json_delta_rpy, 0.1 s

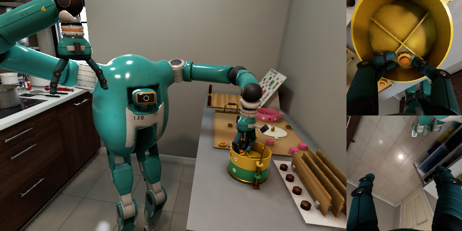R 288 -301 357, 0 0 -100, 0 100 0, 126, tips 0 -75 146, 12 74 147, -12 74 147. L 521 231 92, 0 -1 -100, 8 -100 0, 36, tips 0 27 146, 12 -26 147, -12 -26 147. Base. Camera 984 -420 519, -77 52 -36, 55 83 3

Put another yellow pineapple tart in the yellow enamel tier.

{"left": {"position": {"x": 0.0, "y": 0.0, "z": 13.0}, "grip": 0.32, "thumb": {"thumb_x": 0.0, "thumb_y": 3.1, "thumb_z": -0.1}, "index": {"index_x": 0.0, "index_y": -2.6, "index_z": -0.1}, "middle": {"middle_x": 0.0, "middle_y": -2.9, "middle_z": 0.1}}}
